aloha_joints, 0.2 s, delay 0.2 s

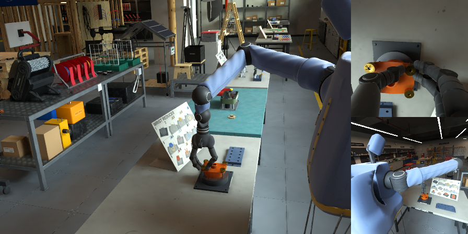R joints 101 47 -115 120 -72 -2 161, 634 -255 102, 0 0 -100, 100 0 0, 18, tips 0 -22 176, 15 18 177, -15 19 177. Torso joints 773. Base. Camera 282 1134 871, 31 -89 -33, -95 -31 -5
[1.757, 0.826, -2.005, 2.103, -1.250, -0.042, 2.813, 0.12, 0.000, -0.022, 0.176, 0.015, 0.018, 0.177, -0.015, 0.019, 0.177, 0.773, 0.000, 0.000, 0.000]

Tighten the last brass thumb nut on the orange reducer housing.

[1.760, 0.822, -2.007, 2.108, -1.255, -0.050, 2.755, 0.16, 0.000, -0.024, 0.177, 0.015, 0.023, 0.178, -0.015, 0.023, 0.177, 0.773, 0.000, 0.000, 0.000]
